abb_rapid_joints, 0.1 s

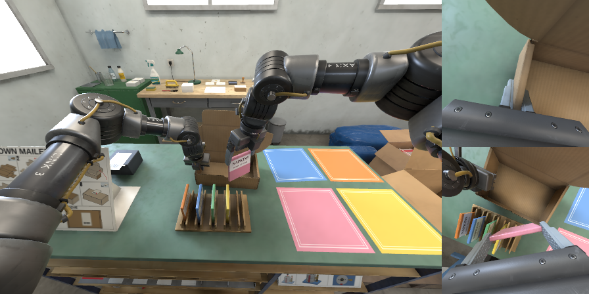R joints 117 9 -102 94 -70 20 -40, 534 -19 212, 12 16 -98, 63 -77 -5, 99. L joints 100 17 -119 88 -58 -10 -19, 642 164 24, 36 1 -93, 1 -100 -1, 9. Torso joints 713. Base. Head 6 38. Camera 135 9 562, 78 8 -62, 10 -99 0
T_ROB_R: MoveAbsJ [117.0,8.7,-101.9,94.0,-70.0,19.9,-40.0], vmax, fine, tool0;
T_ROB_R: g_MoveTo 98.8;
T_ROB_L: MoveAbsJ [100.0,17.2,-119.3,88.2,-57.7,-10.0,-18.7], vmax, fine, tool0;
T_ROB_L: g_MoveTo 8.9;
Set_torso [713.2];
Set_base [0.0,0.0,0.0];
Set_head [6.0,38.1];

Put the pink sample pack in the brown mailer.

T_ROB_R: MoveAbsJ [118.5,2.8,-107.3,83.9,-70.6,23.4,-29.7], vmax, fine, tool0;
T_ROB_R: g_MoveTo 91.0;
T_ROB_L: MoveAbsJ [99.7,17.2,-119.7,88.8,-57.3,-12.0,-18.2], vmax, fine, tool0;
T_ROB_L: g_MoveTo 0.0;
Set_torso [712.3];
